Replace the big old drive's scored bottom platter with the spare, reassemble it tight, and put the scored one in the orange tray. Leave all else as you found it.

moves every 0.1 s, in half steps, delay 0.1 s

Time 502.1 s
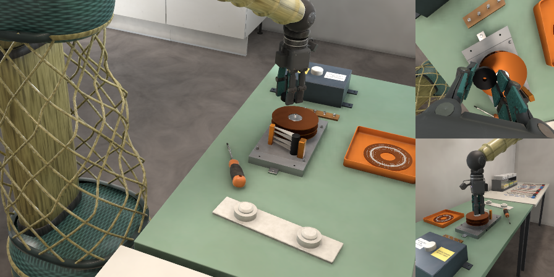C533 R564693601500600500536500407043e482580532

R512524468498512500500
R505516489498506500500
hold
R500500502
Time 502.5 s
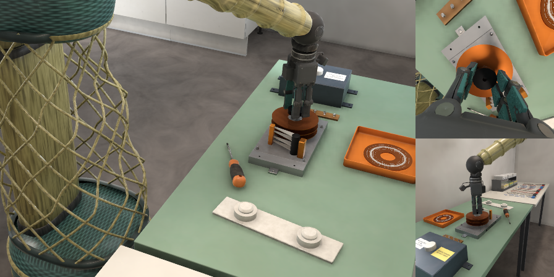C533 R567697592500600500526500403043e480583530

hold
hold
Re492520490
Re486540482
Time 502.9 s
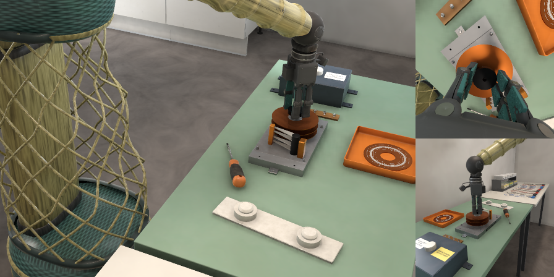C533 R567697592500600500526500403043e481583530

Re486548480
hold
hold
hold
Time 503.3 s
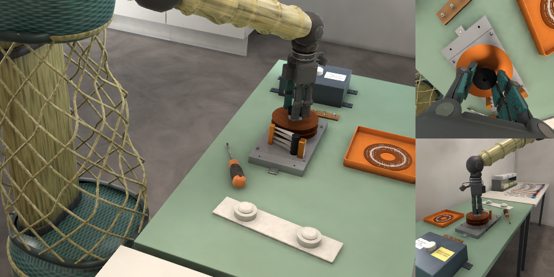C533 R567697592500600500526500403043e478591527

hold
hold
hold
R498500500
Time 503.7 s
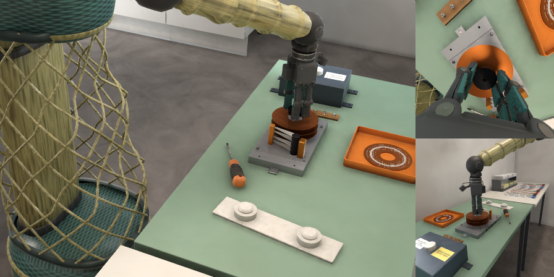C533 R567697592500600500526500403043e478591527

R498504500
R498508500
R500510500e490542491
R500510500e492546492
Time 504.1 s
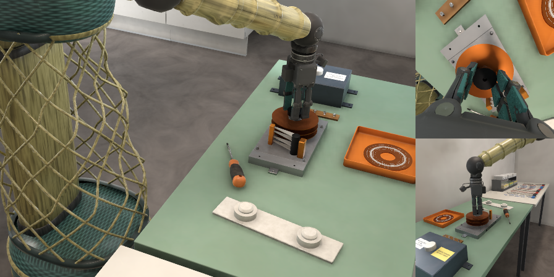C533 R567698592500600500526500403043e478591527

R499512498
R500506500
hold
hold
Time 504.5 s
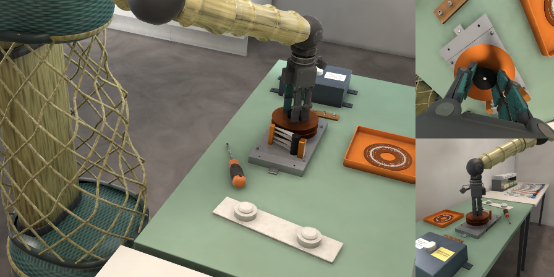C533 R567700592500600500526500403043e477597526

R498502500500542500500
R498500500500584500500e500500500
R498500500500600500500
R498500500500602500500e500504500
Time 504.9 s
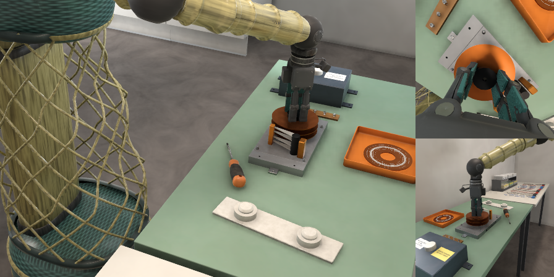C533 R567700592500600500496500400043e477597526

R498500500500600500500
R498500500502600500500e497504497
R498500500502600500500
R498500500500598500500e500504500
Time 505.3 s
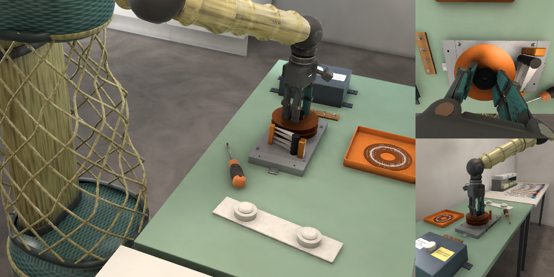C533 R567700592500600500428500430043e477597526

R498500500500598500500
R498500500500600500500e499504498
R498500500500600500500
R498500500500600500500e497502497
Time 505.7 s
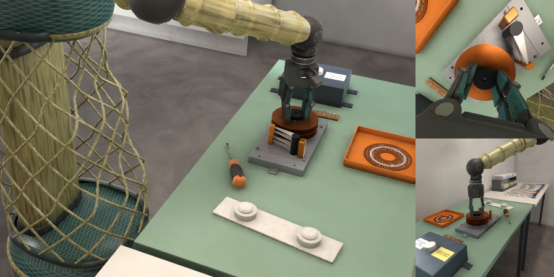C533 R567700592500600500400500498043e477597526

R498500500500598500500
R498500500500598500500e500502500
R498500500500600500500
R498500500502600500500e497504497
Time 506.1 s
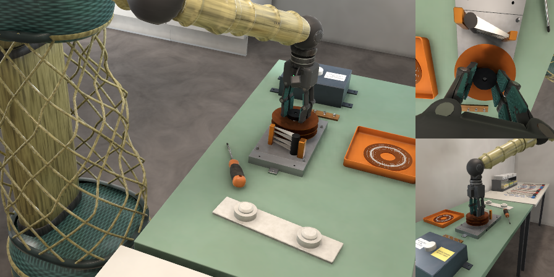C533 R567700592500600500425500567043e477597526

R498500500501600502500
R498500500501598502500e500504500
R498500500502598500500e499506498
R498500500500600500500e497504497
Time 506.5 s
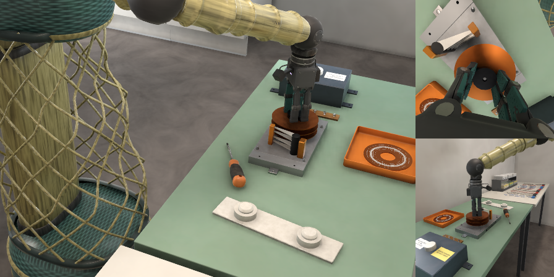C533 R567700592500600500491500600043e477597526

R498500500502600500500
R498500500502598500500e497502497
R498500500500598500500
R498500500500598500500e497504497
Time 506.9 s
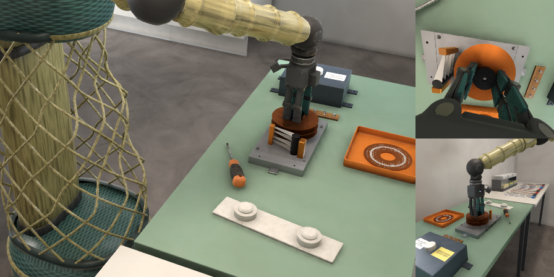C533 R567700592500600500561500579043e477598526

R498500500502600500500
R498500500502600500500e497504497
R498500500500598500500
R498500500500598500500e500502500
